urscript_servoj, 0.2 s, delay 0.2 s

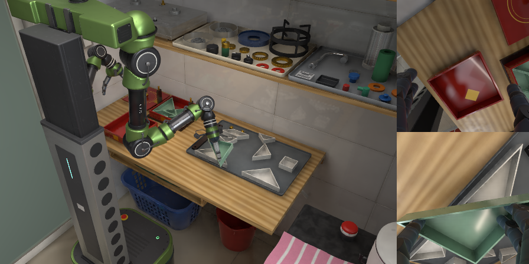R joints 23 -14 123 -41 -110 -77, 333 -404 110, 18 -10 -98, 70 71 5, 110, tips 0 -65 147, 12 67 147, -12 58 149. L joints 19 -14 143 32 -100 139, 362 255 216, 0 0 -100, 81 -58 0, 126, tips 0 75 145, 12 -74 147, -12 -74 147. Torso joints 688. Base. Camera -796 -1097 1183, 66 47 -59, 57 -82 -1
servoj([0.3965, -0.2375, 2.1400, -0.7124, -1.9116, -1.3513]) # right
rq_move(32) # right
set_thumb([0.000, -0.065, 0.147]) # right
set_index([0.012, 0.067, 0.147]) # right
set_middle([-0.012, 0.058, 0.149]) # right
servoj([0.3263, -0.2514, 2.4915, 0.5593, -1.7522, 2.4340]) # left
rq_move(0) # left
set_thumb([0.000, 0.075, 0.145]) # left
set_index([0.012, -0.074, 0.147]) # left
set_middle([-0.012, -0.074, 0.147]) # left
set_torso([0.688])
set_base([0.000, 0.000, 0.0000])

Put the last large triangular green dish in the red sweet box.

servoj([0.0706, -0.3801, 2.2191, -0.2545, -1.9452, -0.3841]) # right
rq_move(0) # right
set_thumb([0.000, -0.100, 0.129]) # right
set_index([0.012, 0.074, 0.145]) # right
set_middle([-0.012, 0.108, 0.123]) # right
servoj([0.3277, -0.2518, 2.4915, 0.5609, -1.7521, 2.4334]) # left
set_base([0.000, 0.000, 0.0001])
